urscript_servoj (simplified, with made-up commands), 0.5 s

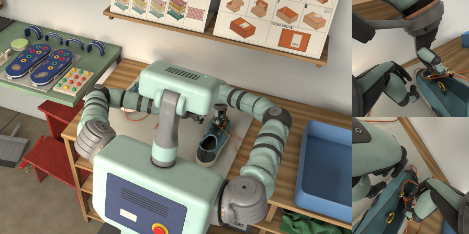R joints 107 28 -94 74 109 -91 98, 578 -18 91, -34 -16 -93, 94 -8 -33, 0, tips 14 30 90, 16 45 92, 6 37 52. L joints 72 52 -68 114 38 -68 122, 576 50 98, 24 -44 -87, -97 -6 -24, 5, tips 14 -26 91, 15 -53 92, 6 -36 62. Torso joints 166. Base. Camera -447 -247 1123, 66 28 -70, 43 -90 5
right: servoj([1.8761, 0.4941, -1.6390, 1.2963, 1.8961, -1.5852, 1.7049])
right: rq_move(255)
right: set_thumb([0.014, 0.030, 0.090])
right: set_index([0.016, 0.045, 0.092])
right: set_middle([0.006, 0.037, 0.052])
left: servoj([1.2588, 0.9137, -1.1884, 1.9850, 0.6716, -1.1787, 2.1245])
left: rq_move(238)
left: set_thumb([0.014, -0.026, 0.091])
left: set_index([0.015, -0.053, 0.092])
left: set_middle([0.006, -0.036, 0.062])
set_torso([0.166])
set_base([0.000, 0.000, 0.0000])

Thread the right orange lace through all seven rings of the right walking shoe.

right: servoj([1.8621, 0.5518, -1.5730, 1.3331, 1.8836, -1.5003, 1.6928])
right: set_thumb([0.020, 0.050, 0.079])
right: set_index([0.020, 0.028, 0.079])
right: set_middle([0.005, 0.037, 0.052])
left: servoj([1.2589, 0.9142, -1.1881, 1.9868, 0.6719, -1.1803, 2.1254])
left: set_thumb([0.015, -0.026, 0.091])
left: set_index([0.015, -0.052, 0.092])
left: set_middle([0.006, -0.037, 0.062])
